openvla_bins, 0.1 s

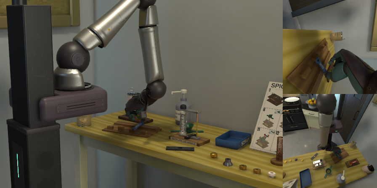R -16 106 1810, 18 62 76, -93 -14 34, 15, tips 15 26 125, 15 69 126, 7 43 74, -10 40 66, -21 39 59. Base. Camera 1281, 0 -98 -19

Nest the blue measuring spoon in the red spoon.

128 132 129 128 128 128 39 128 128 128 128 128 128 128 128 128 128 128 128 128 128 128 128 128 128
